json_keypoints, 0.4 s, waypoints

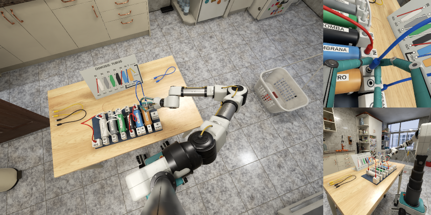R 494 -78 100, 54 61 -58, 77 -64 5, 8, tips 0 -16 198, 6 4 197, -6 5 198. Base. Camera 45 -34 1120, 32 -15 -93, -44 -90 0
{"arm": {"points": [429.7, -150.9, 170.0, 483.5, -68.8, 99.7, 505.0, -86.5, 100.9], "thumb": [0.0, -16.1, 198.4], "index": [6.1, 4.3, 197.4], "middle": [-5.7, 4.9, 197.6]}, "base": [0.0, 0.0, 0.000]}

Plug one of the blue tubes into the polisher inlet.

{"arm": {"points": [431.5, -150.4, 158.8, 483.3, -67.6, 87.2, 508.6, -88.5, 88.9], "thumb": [0.0, 8.9, 188.5], "index": [-4.9, -12.9, 190.3], "middle": [6.4, -15.3, 189.5]}, "base": [0.1, -0.1, 0.000]}
